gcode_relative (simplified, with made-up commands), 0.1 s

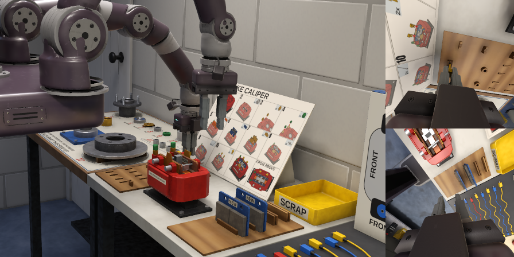R 393 -189 256, -1 0 -100, 94 -34 -1, 28. L 584 198 57, 0 1 -100, -100 0 0, 9. Base. Camera -314 -1185 557, 53 81 -25, 84 -54 4

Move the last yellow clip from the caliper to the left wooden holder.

T2 G91 G1 X0.0 Y0.1 Z-2.1 A0.0 B0.0 C0.0 S0.0
